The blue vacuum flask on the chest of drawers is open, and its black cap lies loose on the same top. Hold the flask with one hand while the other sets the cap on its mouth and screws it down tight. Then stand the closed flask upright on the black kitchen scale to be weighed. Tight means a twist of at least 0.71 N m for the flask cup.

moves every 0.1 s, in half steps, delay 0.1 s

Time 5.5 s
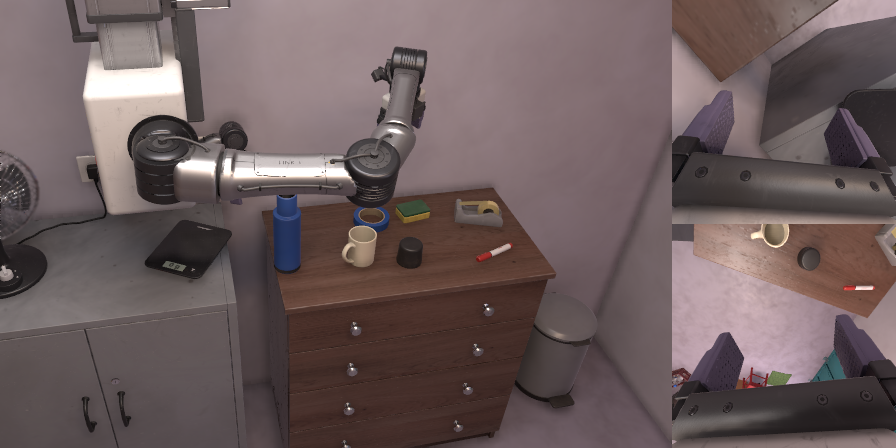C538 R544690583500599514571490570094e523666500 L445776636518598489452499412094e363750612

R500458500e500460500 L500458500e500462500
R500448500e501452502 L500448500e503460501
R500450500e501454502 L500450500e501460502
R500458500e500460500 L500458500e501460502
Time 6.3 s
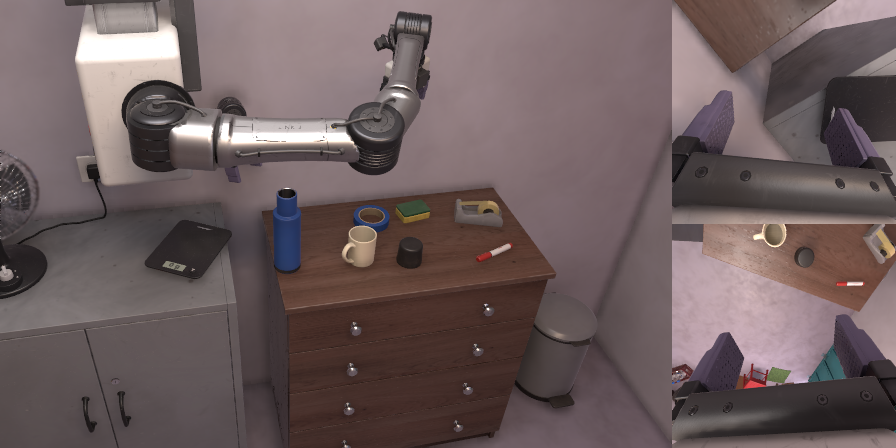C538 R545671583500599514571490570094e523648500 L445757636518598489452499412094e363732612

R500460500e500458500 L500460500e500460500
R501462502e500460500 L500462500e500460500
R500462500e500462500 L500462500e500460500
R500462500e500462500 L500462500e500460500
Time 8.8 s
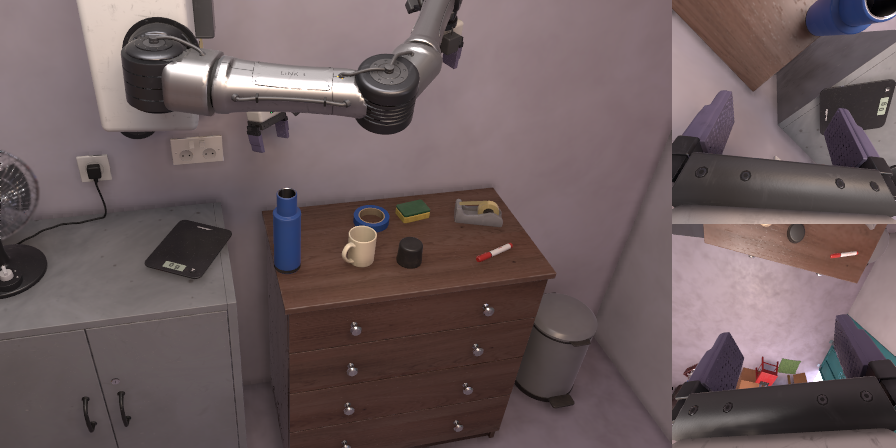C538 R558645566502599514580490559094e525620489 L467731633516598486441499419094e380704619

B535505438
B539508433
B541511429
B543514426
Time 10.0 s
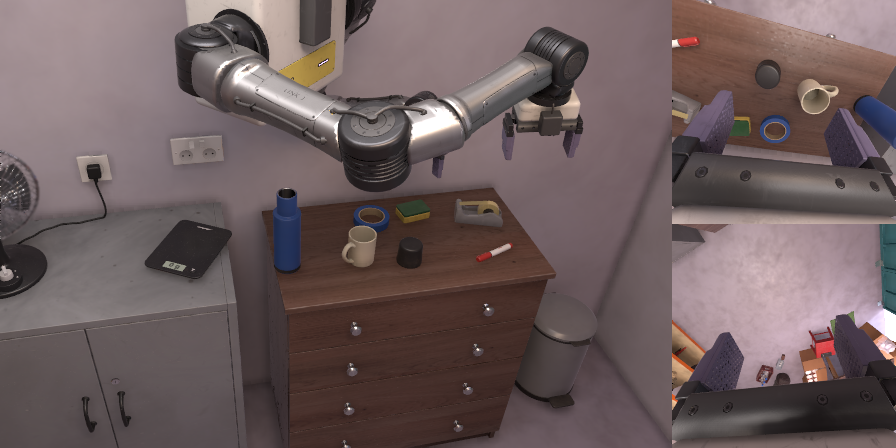C538 R594645487511599510599490495094e519620447 L565731596504598479403498475094e487704639

B527532430
B523530434
B520528440
B517526445
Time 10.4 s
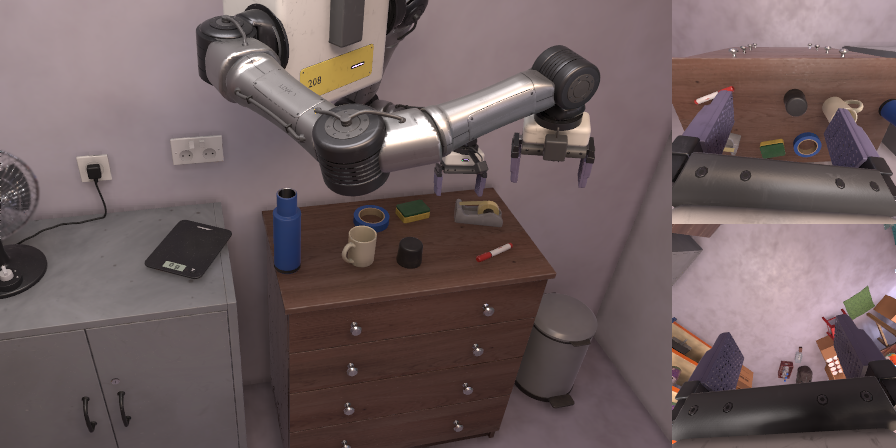C538 R592645467513599507596490474094e511620444 L588731580499598479400499496094e521704639

B513523452
B510520459
B507517466
B505513474
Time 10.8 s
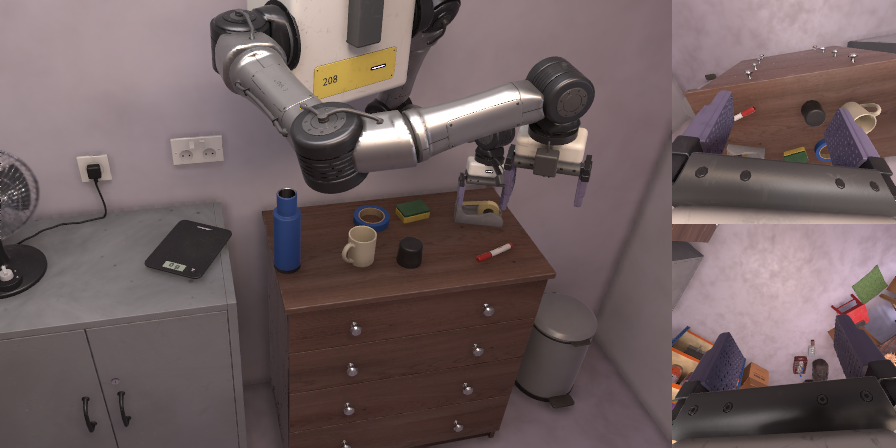C538 R587645457513599505592490461094e503620445 L599731569496598479401499510094e543704636

B504508482
B502504490
hold
hold
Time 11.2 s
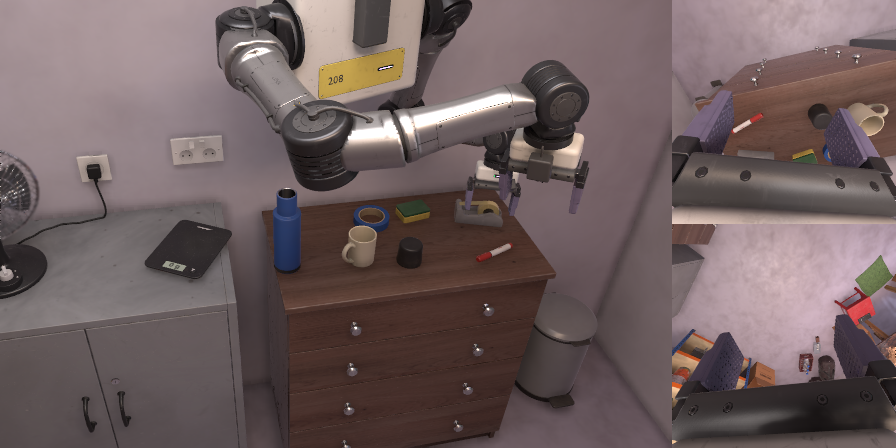C538 R585645454514599505590490457094e500620446 L602731565495598479401499515094e551704634

hold
hold
R494516510504496502500 L495506496503502498500
R489532520508492502500 L490514490506504494500
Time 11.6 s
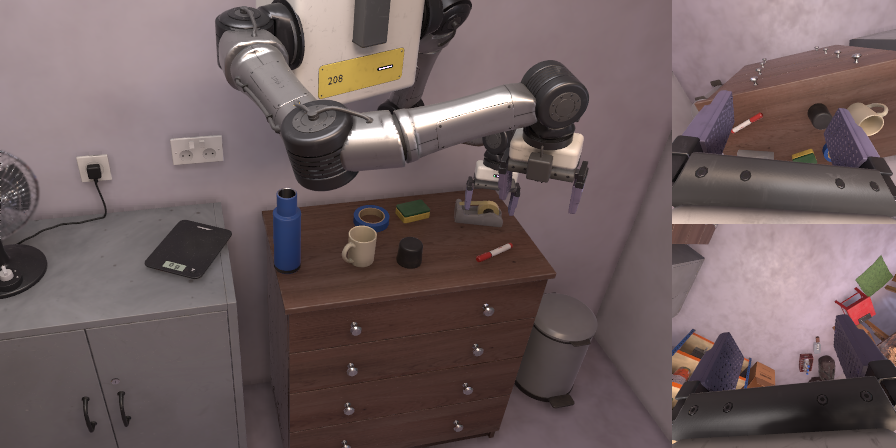C538 R585646454513599505590490457094e500620446 L602731565496598479401499515094e551704635

R482546529514488504500 L487520485509506492500
R477556536516486504500 L485522481511508491500
R472568544519484505500 L482524480514508488500
R468578553522482506500 L477528481515510487500
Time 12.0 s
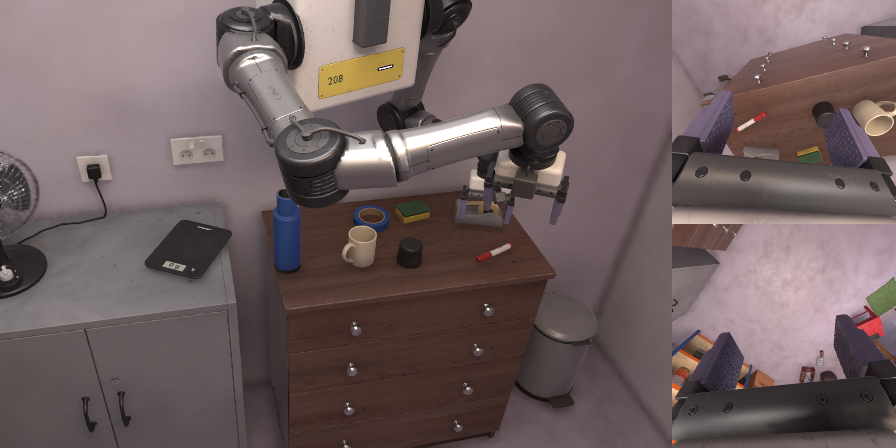C538 R581657461509598517594497465094e498627446 L599736562501599487402504520094e551705633

R464582558524480505500 L474532478517512486500
R463582556524482505500 L472532479519512485500
R463580556525482507500 L467530482520512482500e499504489
R461578557525482507500 L465530488519512480500
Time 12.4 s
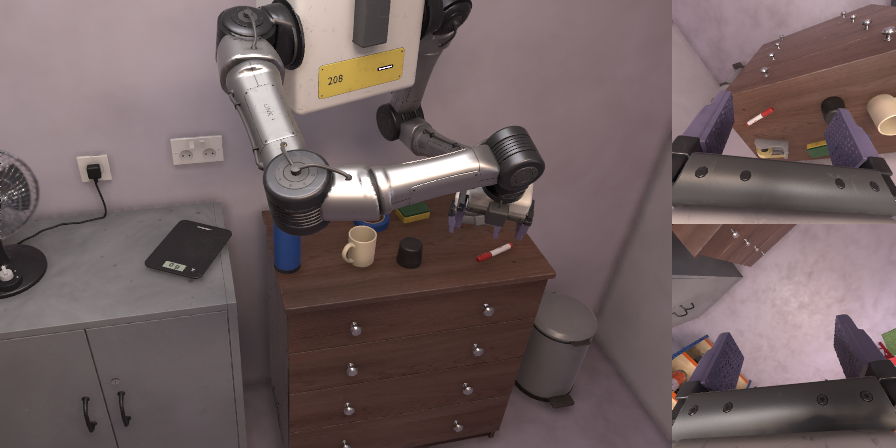C538 R573675474501594534598506479094e492641446 L593743557512599500405511530094e550706629

R459578558524484505500 L466528492516512479500
R458578559524484505500 L465526495516512479500
R459576561524484505500 L467524498515512478500
R458574559523486503500 L466522501509514476500
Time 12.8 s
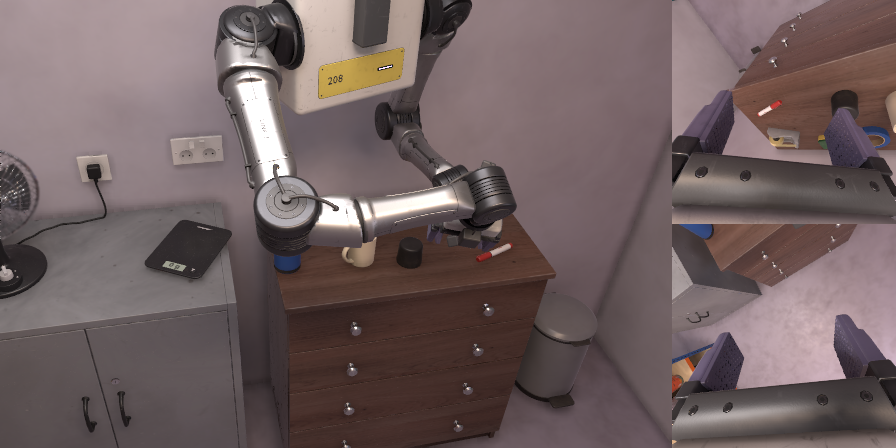C538 R564692487492586551599513494094e487655450 L585749555529595511411522541094e548706628

R456574560523486503500 L466522505507516475500e497492518
R454572561523486503500 L469524506503516477500
R456570560521488504500 L473524509500518479500
R454572561521488504500 L470526512496522481500
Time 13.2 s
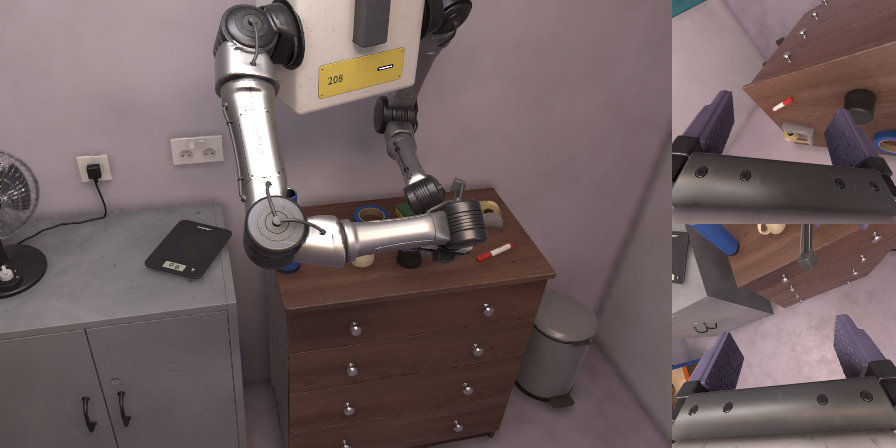C538 R554708500484576563599515507094e482667455 L578754556547588511422535552094e546705631

R453570563523488503500 L472530516492524486500
R452568562523488503500 L475534517488526491500
R451566560521488504500 L477536520486526496500
R451566563521490504500 L480536525486526503500e536480546
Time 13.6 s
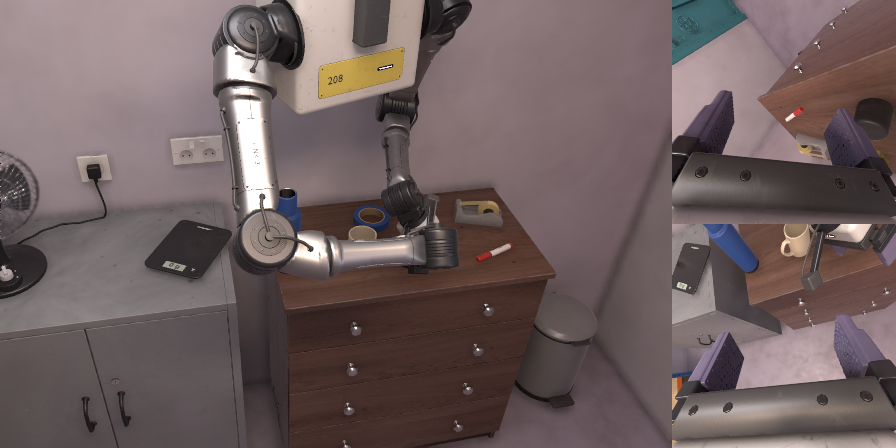C538 R543724514475564573597516519094e477679462 L572761560556583495437546563094e548701639

R450564565520490502500 L483536531487524510500e543478547
R449564564519490501500 L487536533489522513500e543476542
R448562562520492502500 L488534535490518519500e543476540
R446562563520492502500 L490530538492516523500e546476536
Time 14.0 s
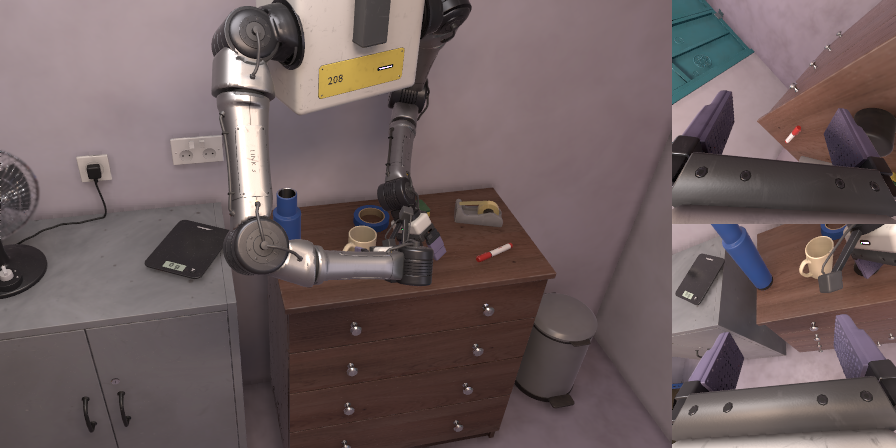C538 R533737526469553579595514528094e472688470 L569768565549585480445548568094e556696649

R447560565519492501500 L494530545497514523500
R445560566517492502500 L496530549499512523500e534474531
R444558564517492502500 L497528550502510524500e524474530
R444556564517492502500 L497524555507508524500
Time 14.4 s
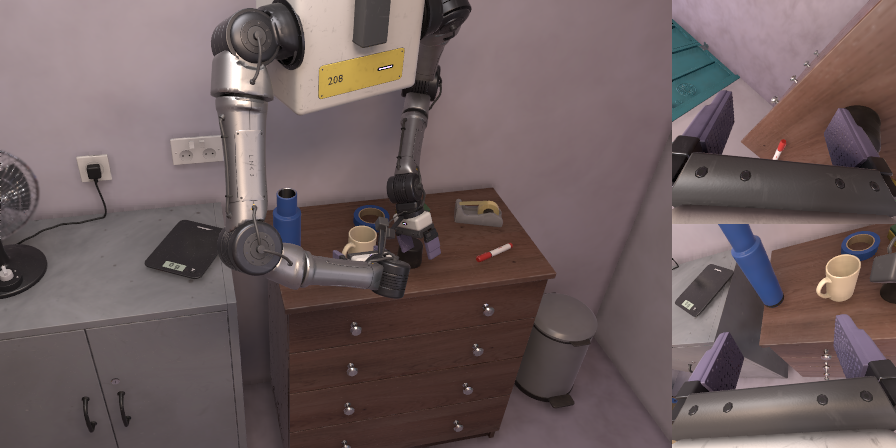C538 R520752542463538584593511536094e468696481 L567776576529592473444539573094e564691657

R443556565517492502500 L499522558510504522500
R442554563516494500500 L499522563515502522500
R438552565514494501500 L496522562515500519500
R440550564514494501500 L498520557518498515500e535486505
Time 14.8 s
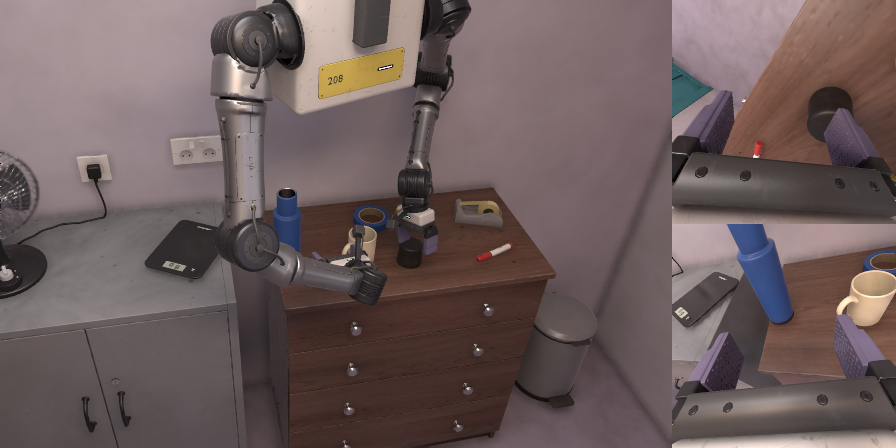C538 R507764557458526587590506542094e465703492 L566781590512597480441523577094e572686661

R442548563513496499500 L496516553519498512500e530490504
R444544560512496500500 L497514548515498510500e521492504
R449538552509496500500 L495514544514496508500
R459532544507496500500 L498512538513496506500
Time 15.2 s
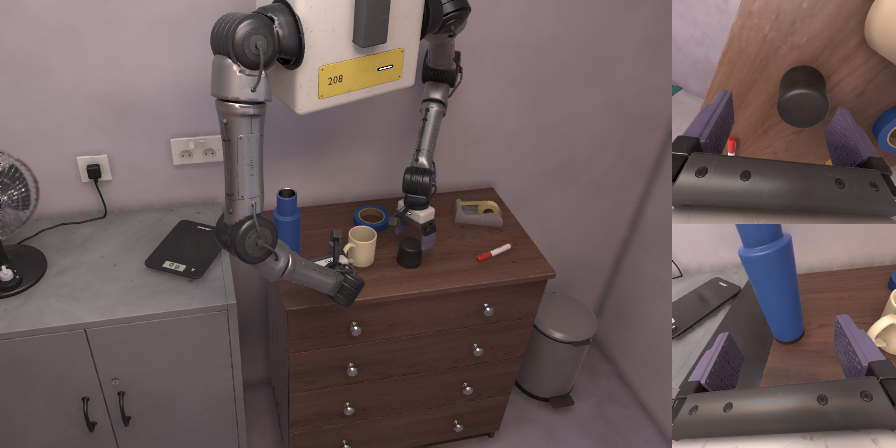C538 R494774570454517587589502546094e463708504 L565784601504600492438508578094e578683663

R465526536504498500500 L499510531510496506500
R473520529503498498500 L499506526509496504500
R484510516 L499504514505496501500
hold
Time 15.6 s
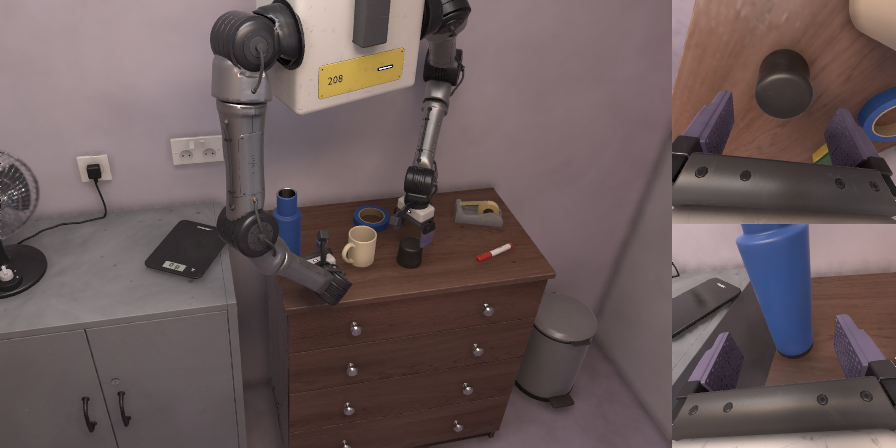C538 R487779578453514587588500548094e463710512 L565786608500600500436500576094e580682663

hold
hold
R490504519 L500514500
R481508539501500502500 L500532500
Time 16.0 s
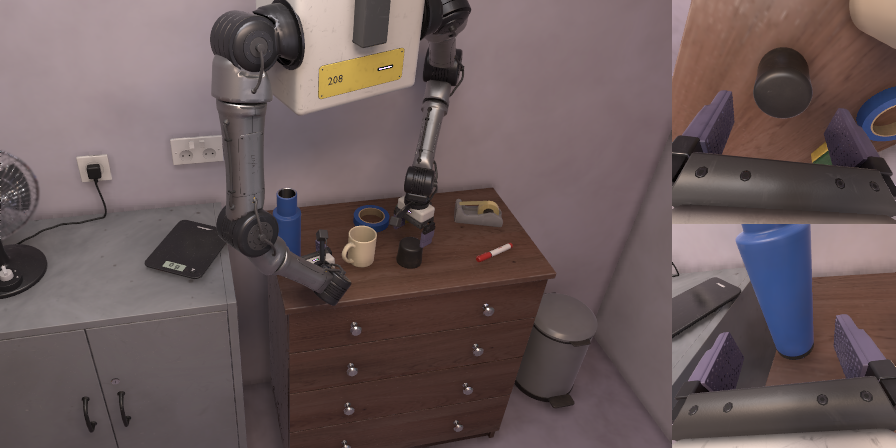C538 R486780578453514587588500548094e462710512 L565787608500600500435500576094e579682663

R469510559 L500544500
R466512565 L502548499499500503500e497524474
R466512565 L500546500e499524473
R473512557500500500460 L503540501500500500460e494520478
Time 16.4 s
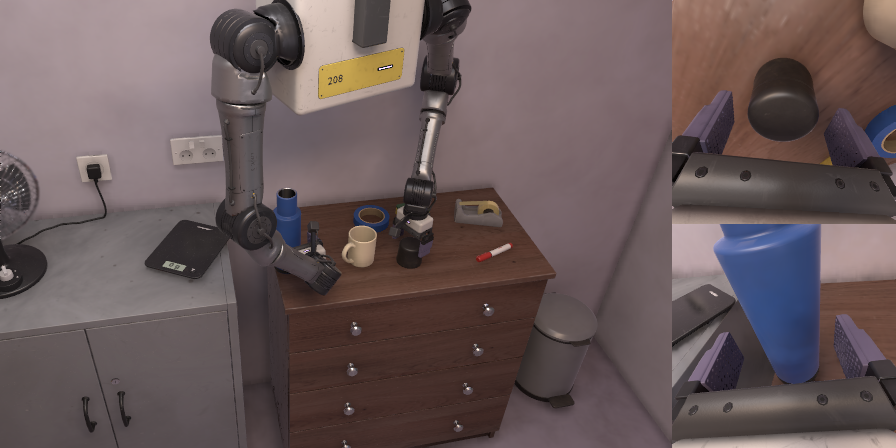C538 R480782591453513587588500548094e461711520 L565797608499600500435500576094e577687659

R479508544500500500460 L500532500500500500460e492518482
R485506530500500500460 L500522500500500500460e495512487
R490504515 L501512502
L500504500500500500460
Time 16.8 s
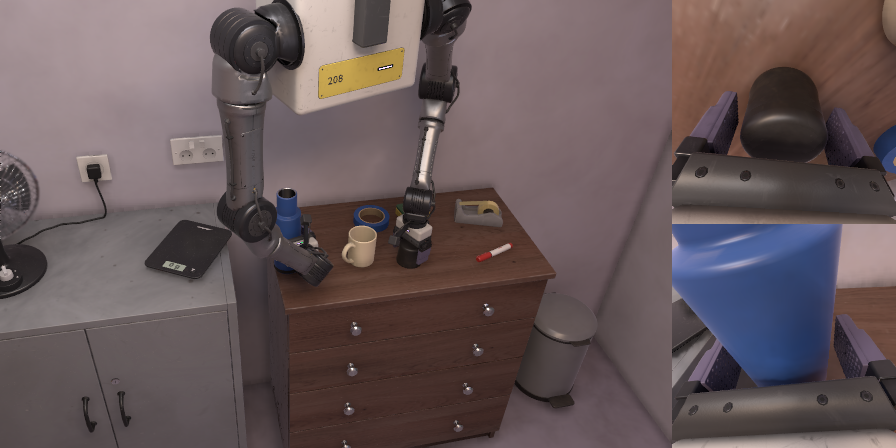C538 R475784600453513587588500548090e460712527 L566803608499600500435500576082e576691655

R500500500498500501460 L500500500500500500460
R502500499498500501460 L502500499500500500490
R499500498500500500490 L500500500500500500490
R499500498500500500490 L499498498500500500490
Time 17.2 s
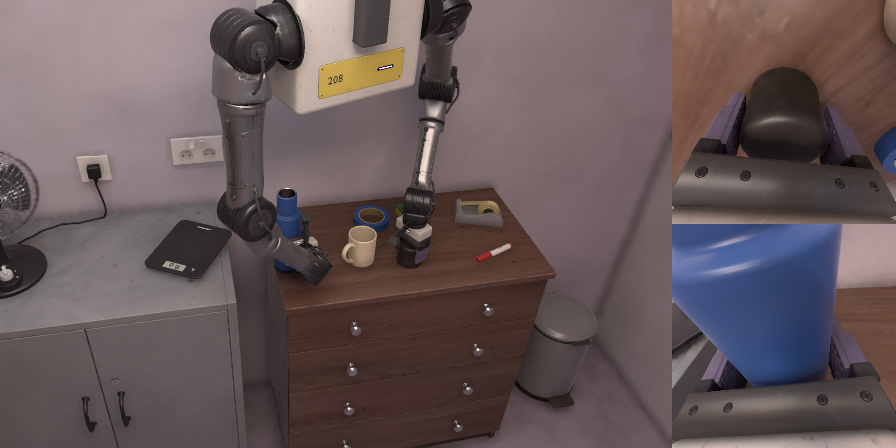C538 R475784600453513587588500548074e460712528 L566803608499600500435500576072e576691655

R499500498500500500490
L500500500
hold
hold
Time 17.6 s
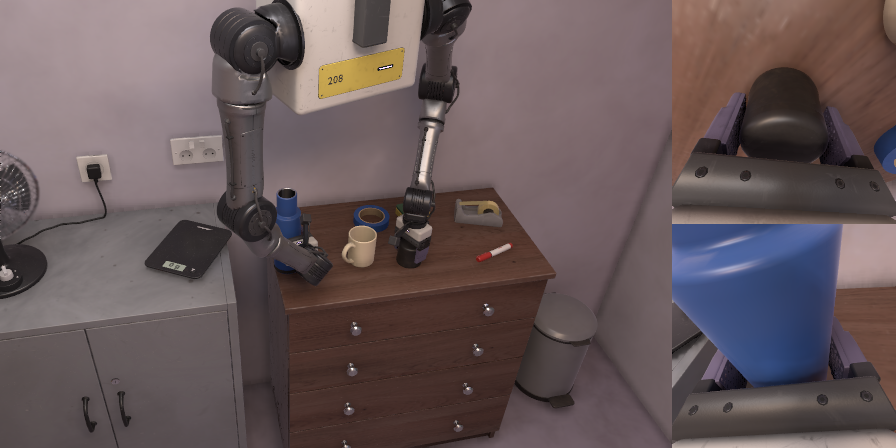C538 R475784600453513587588500548074e460712528 L566803608499600500435500576072e576691655

hold
L499482498500502500500
L499462498500504500500
L504446491
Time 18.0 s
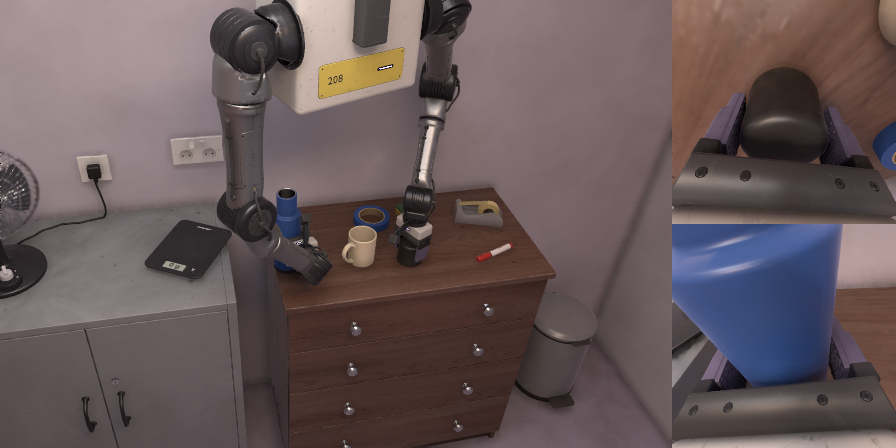C538 R475784600453513587588500548074e460712528 L565800608499600500436500577072e576690656

L508438477e524476521
L507430459500496500500e523482512
L506426441500494500500e515492503
L501430428500492500500e505506493
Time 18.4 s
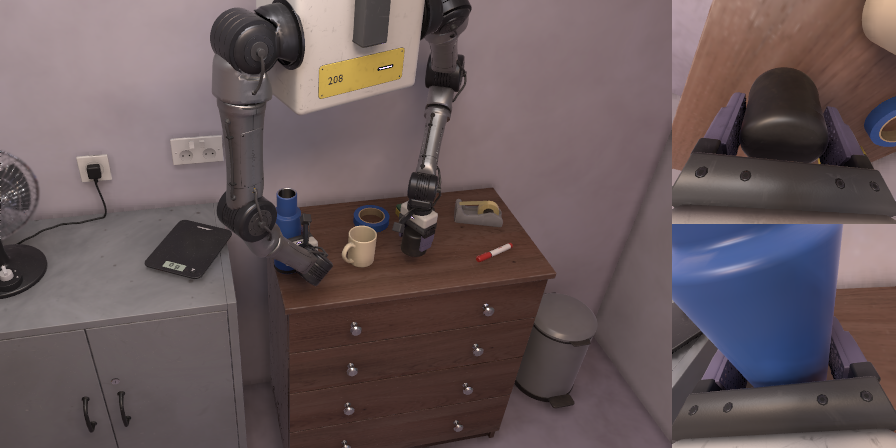C538 R475784600453513587588500548074e460712528 L567786601499600500435500576072e581685660

L493434419500492500500e496518481
L484438415500492500500e487528473
L476442417500494500500e477534467
L465444419500494500500e469538462
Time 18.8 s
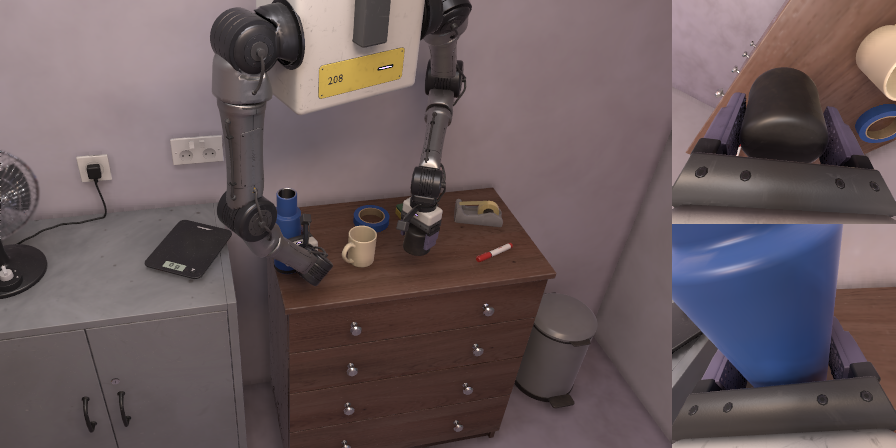C538 R475784600453513587588500548074e460712528 L565771584499600500431500572072e580688657

L456444424e462540457
L444446431e454540455
L434450436e446536455
L425454449e441530458
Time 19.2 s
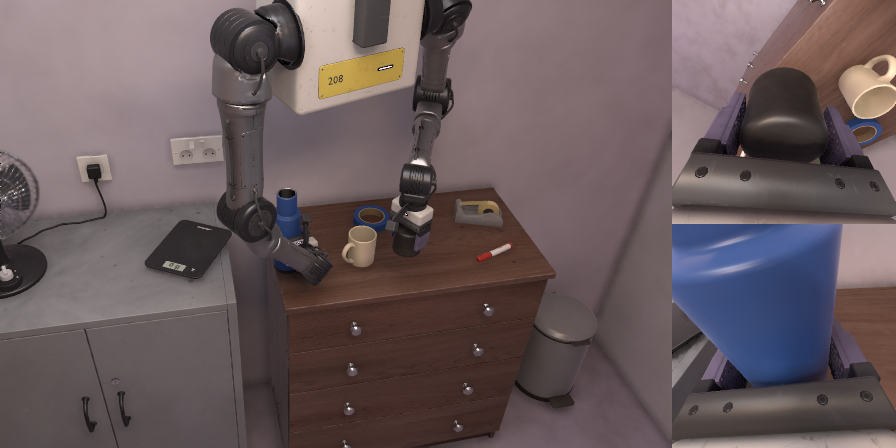C538 R475784600453513587588500548074e460712528 L554759568500600500429500571072e572697648

L417456460499502498500e440524463
L409460474499504498500e437518471
L404462486500506500500e437510478
L403466500501508502500e423496494
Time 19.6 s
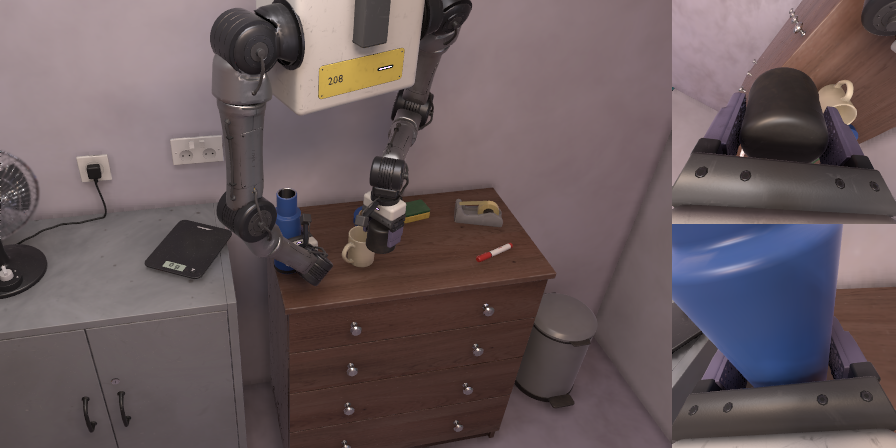C538 R475784600453513587588500548074e460712528 L535750560500600500431501572072e559702640

L402468510500508500500e413482508
L403470523500510500500e422476517
L406472533500512500500e422464528
L409472543500512500500e434460533
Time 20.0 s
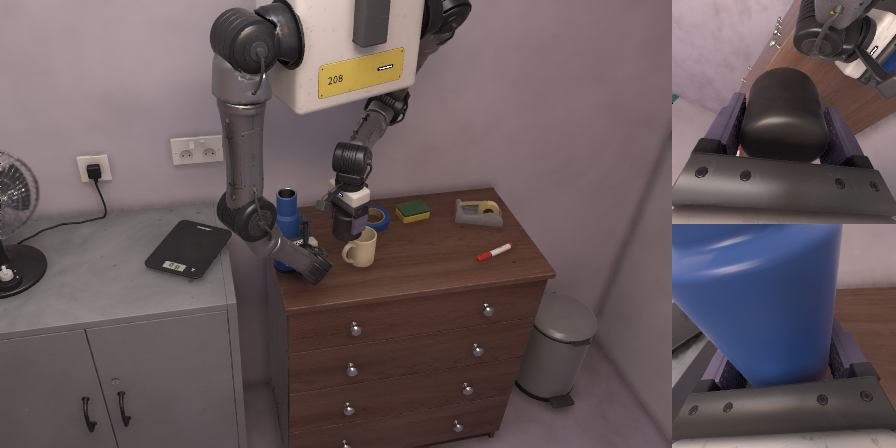C538 R475784600453513587588500548074e460712528 L514743563500600500436500577072e541699640

L412472548500512500500e456466532
L418474554501514502500e474470531
L419474560501514502500e480468534
L428474567500514500500e487466537
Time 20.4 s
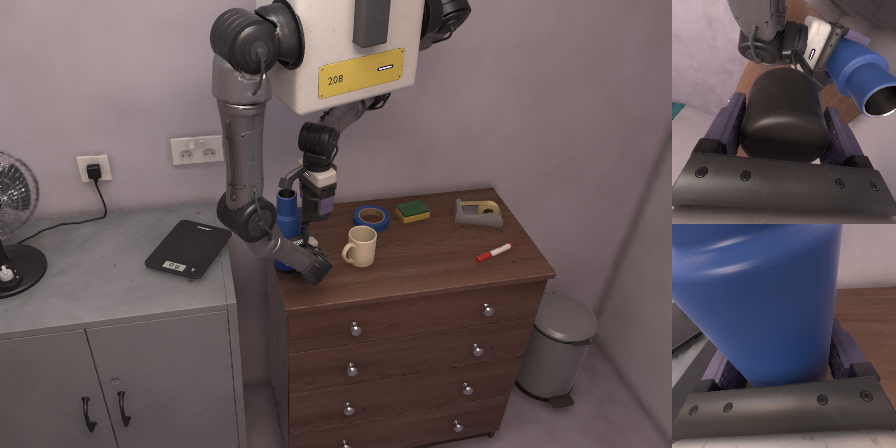C538 R475784600453513587588500548074e460712528 L495737575500600500444500583072e530692647

L434476570500514500500e491466537
L444482567500512500500e497470534
L455490562500510500500e502474531
L466504554e505480525
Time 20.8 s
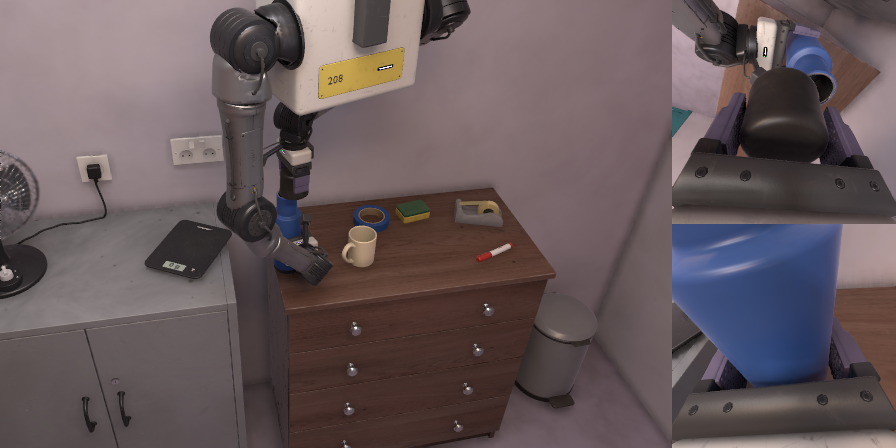C538 R475784600453513587588500548074e460712528 L481732590501600500453501588072e528684655

L477516541501498502500e507486517
L488522523501494502500e505494509
L497524506500490500500e503500501
L499516498
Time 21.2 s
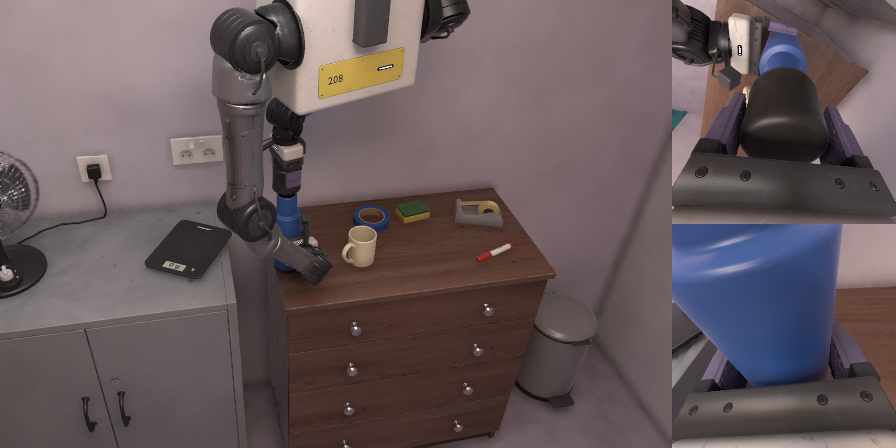C538 R475784600453513587588500548074e460712528 L477736597500600500451500587072e529681659

hold
hold
hold
hold
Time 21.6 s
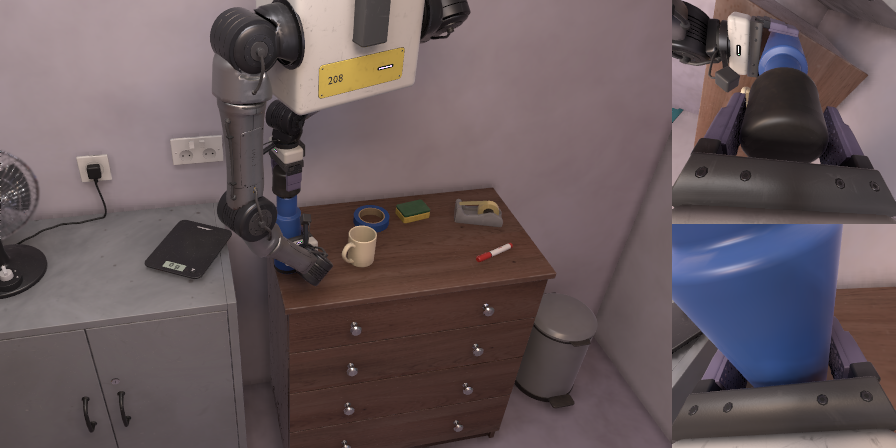C538 R475784600453513587588500548074e460712528 L477737597500600500449500586072e529681659

L502508499
L502518499
L502530499
L500538500
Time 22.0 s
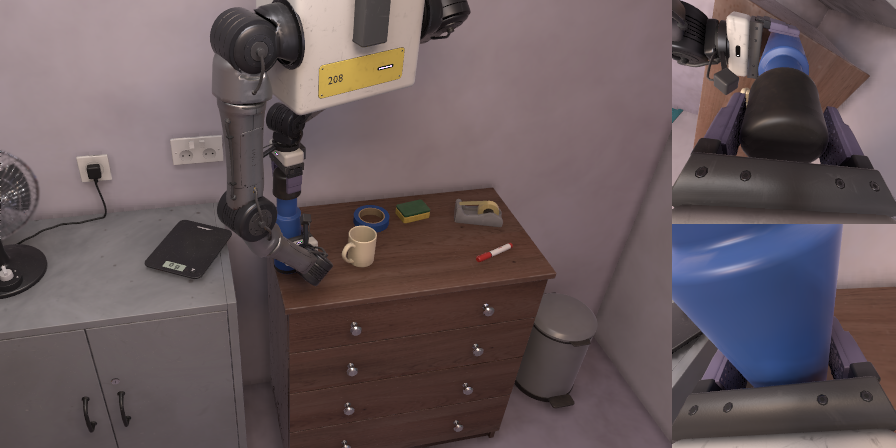C538 R475784600453513587588500548074e460712528 L477740597500600500449500586072e530682658

L500542500
L499542498
L501536497e509516488
L500528500
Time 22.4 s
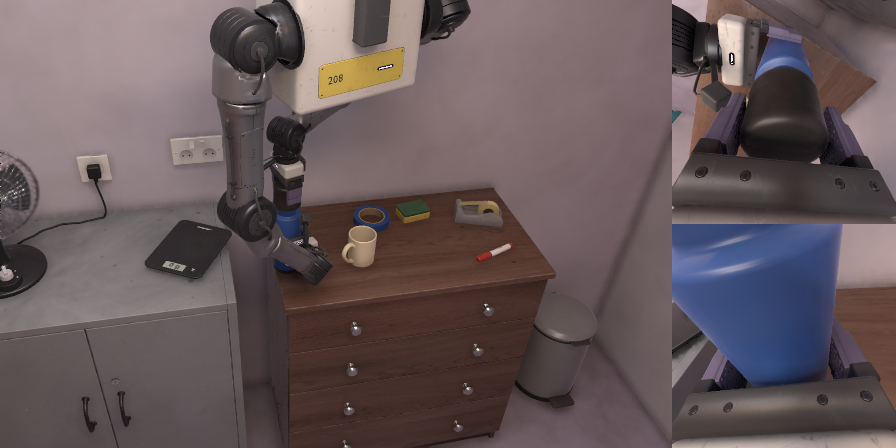C538 R475784600453513587588500548074e460712528 L477749597501600500449500586072e530684656

L500518500
L499510498498504501500
L499504498498526501500
L500502500500554500500
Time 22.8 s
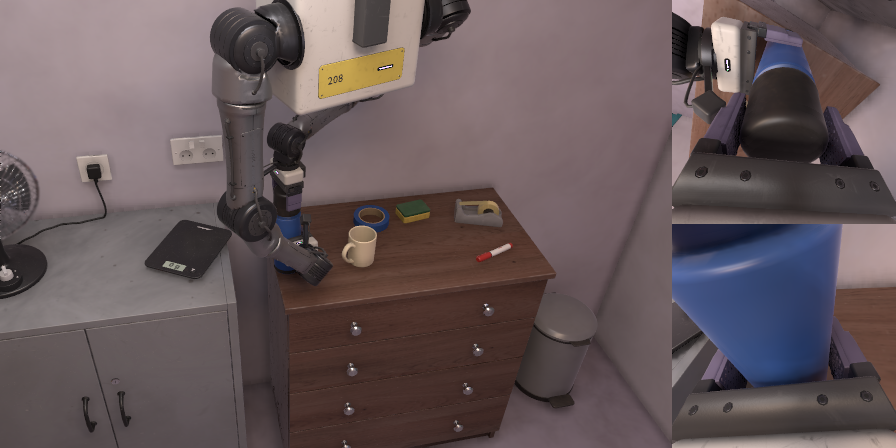C538 R475784600453513587588500548074e460712528 L477753597500600500453500588072e532686654

L500502500500580500500e537536472
L500502500499598498500
L500502500500608500500e546544455
L500502500500610500500
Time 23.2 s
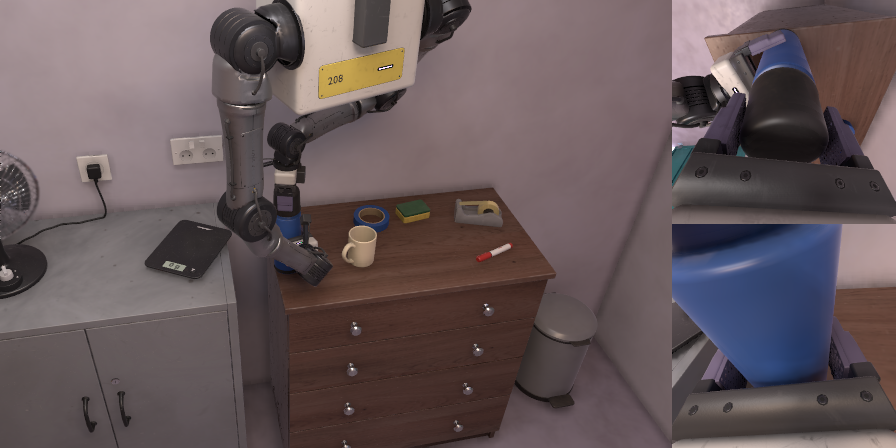C538 R475784600453513587588500547074e460712528 L477753597500600500515500599072e538693649

L500502500498608501500e542540448
R500500500497500499500 L500502500497608499500
L499502498498608501500e537536440
R499500498 L499502498498608501500
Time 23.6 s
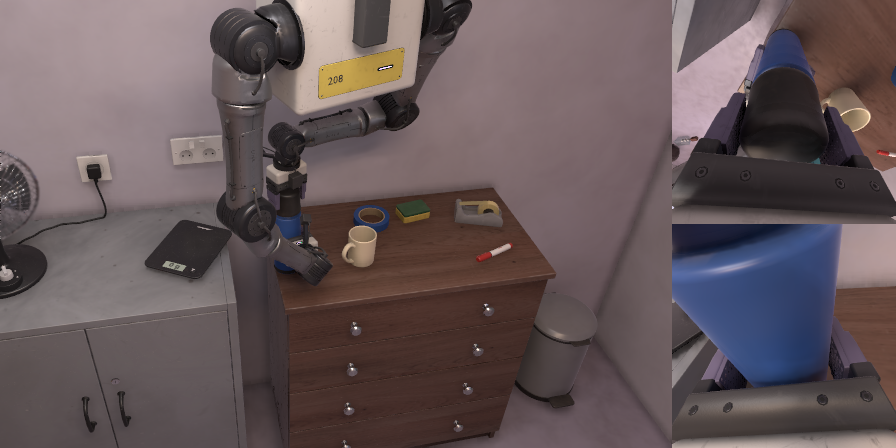C538 R475784600453513587588500547074e460712528 L477753597500600500583500556072e547702638

L499502498498608501500e532530431
L498502501498608501500
L499502498498610501500e525524423
L500502500498608501500
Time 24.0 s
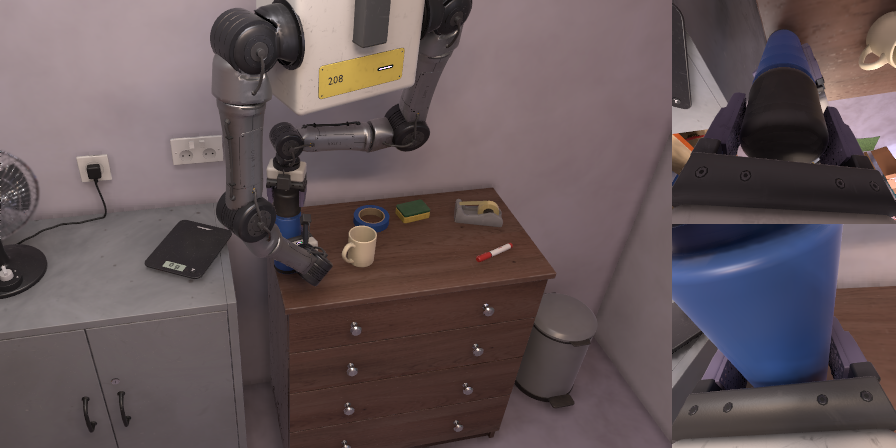C538 R475784600453513587588500547074e460712527 L477753597500600500599500487072e554708624

L499502498498608501500e518516418
L500502500498608501500
L499502498500608500500e509508412
L498502501500606500500
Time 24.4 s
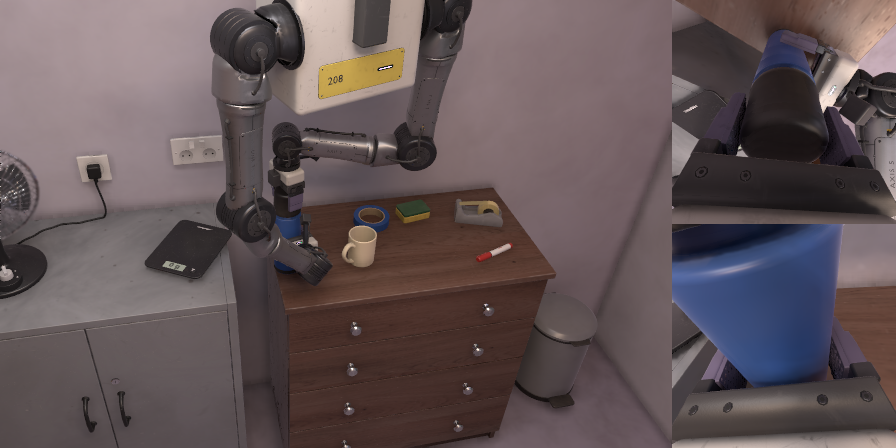C538 R475784600453513587588500547074e460712527 L477753597500600500548500412072e558712606

L500502500501608502500
L500502500501608502500e496492408
L500502500500606500500e491490424
L500502500500608500500e495494459
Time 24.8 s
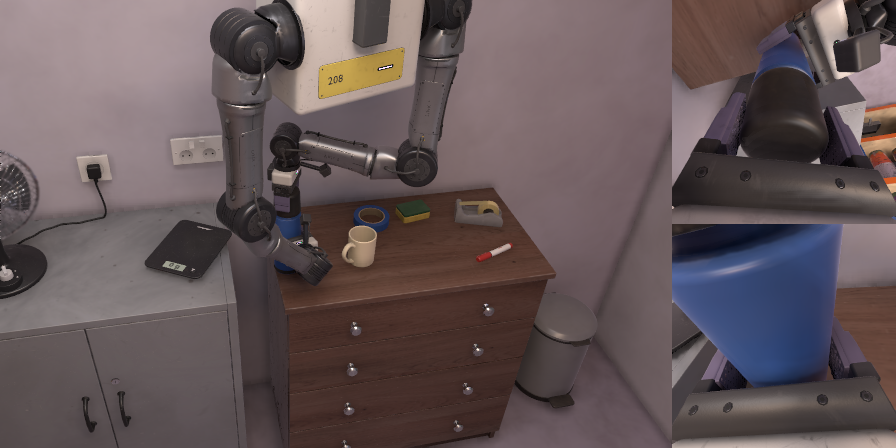C538 R475784600453513587588500547074e460712527 L477753597500600500468500405072e558712586

L500502500500608500500e500500491
L500502500500608500500e501500497
L500502500500606500500e500500500
L500502500502606499500e500500500
